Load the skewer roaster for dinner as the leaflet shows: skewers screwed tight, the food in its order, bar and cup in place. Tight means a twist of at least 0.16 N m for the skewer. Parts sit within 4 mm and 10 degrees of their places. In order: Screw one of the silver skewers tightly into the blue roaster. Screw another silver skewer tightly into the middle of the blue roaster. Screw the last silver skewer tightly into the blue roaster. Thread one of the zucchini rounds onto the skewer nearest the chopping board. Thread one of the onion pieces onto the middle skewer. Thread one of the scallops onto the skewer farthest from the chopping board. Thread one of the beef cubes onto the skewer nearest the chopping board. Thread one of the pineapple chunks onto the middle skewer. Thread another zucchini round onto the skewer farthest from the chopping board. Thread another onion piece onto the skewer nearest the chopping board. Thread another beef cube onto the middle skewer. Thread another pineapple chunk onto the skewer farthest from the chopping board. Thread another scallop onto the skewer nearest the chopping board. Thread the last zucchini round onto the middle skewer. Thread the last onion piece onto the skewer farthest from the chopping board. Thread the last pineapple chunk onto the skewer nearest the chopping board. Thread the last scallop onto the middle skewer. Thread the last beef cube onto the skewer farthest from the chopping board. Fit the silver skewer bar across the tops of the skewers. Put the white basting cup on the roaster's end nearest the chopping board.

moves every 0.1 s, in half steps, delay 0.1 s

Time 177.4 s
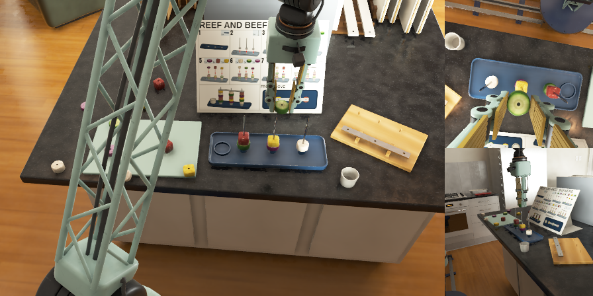C549 R544699465498600500400498504040e492540389

R586512492
R563516495
R534512498
hold
hold
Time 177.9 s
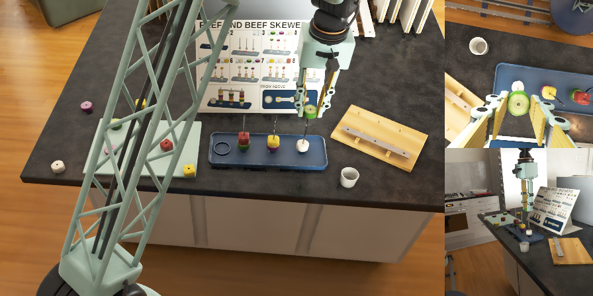C549 R561701463498600500400498505040e503545391

hold
R499514503
R499530503
R499548503
R500556500
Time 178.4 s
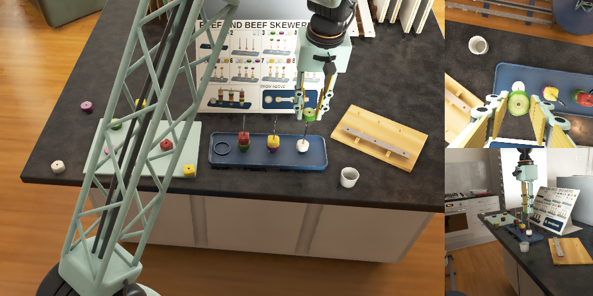C549 R561706464500600500400500505040e503546392

R500572500
R500584500
R500588500
R500580500
R500560500
